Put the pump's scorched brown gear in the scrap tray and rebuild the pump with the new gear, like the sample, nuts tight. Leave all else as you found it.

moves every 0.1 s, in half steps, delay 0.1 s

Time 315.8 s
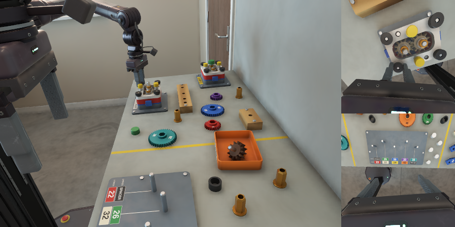C530 R455542318500600500514500401110e380462307 L456599503500600500433500426025e397506540

L498498501500618500500
L498498501500618500500
L498498501500618500500e508488494
L498498501500618500500
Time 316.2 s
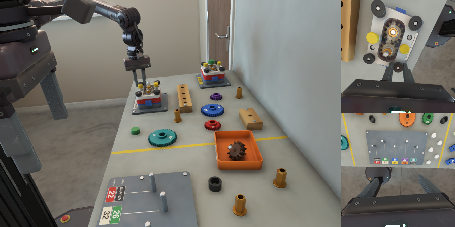C530 R455542318500600500514500401110e380462307 L456599503500600500400500495025e398503539

L498498501500616500500
L498498501501618502500e510486493
L498498501501618502500
L498498501500616500500e511484490
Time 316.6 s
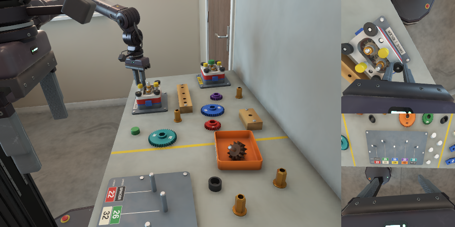C530 R455542318500600500514500401110e380462307 L456599503500600500434500575025e398501538

L498498501500618500500e508494494
L498498501502618499500
L498498501502616499500
L498498501502618499500e503508501
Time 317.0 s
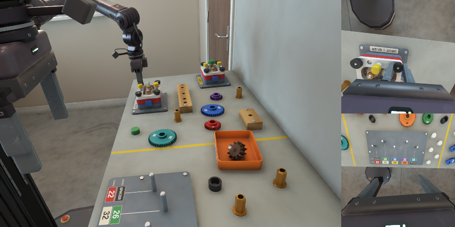C530 R455542318500600500514500401110e380462307 L456599503500600500517500598025e398499538

L500498500502618499500
L500498500502618499500
L500498500502618499500
L500498500502618499500e504500498
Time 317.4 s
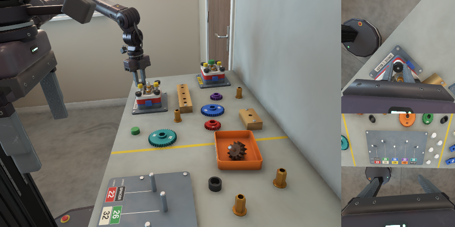C530 R455542318500600500514500401110e380462307 L456599503500600500592500538025e398500538

L500498500500620500500
L498498501500612500500
L498498501499572498500
L498498501499528498500
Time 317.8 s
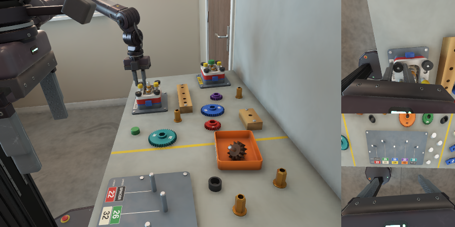C530 R455542318500600500514500401110e380462307 L456599503500600500598500478026e398499538

hold
hold
L497498499500504500511
hold
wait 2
